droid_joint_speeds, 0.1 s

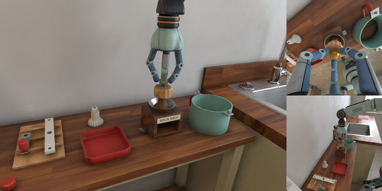R joints 7 10 89 2 72 147, 462 -52 169, -1 1 -100, -90 -43 1, 31, tips 0 -23 146, 21 12 147, -21 11 146. Torso joints 196. Base. Camera -8 287 381, 79 -45 -42, -49 -87 3

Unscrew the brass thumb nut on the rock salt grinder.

[-0.02, -0.01, 0.02, -0.03, -0.02, 1.19, 0.78, 0.000, 0.000, 0.000, 0.000, 0.000, 0.000, 0.000, 0.000, 0.000, 0.000, 0.000, 0.000, 0.00]
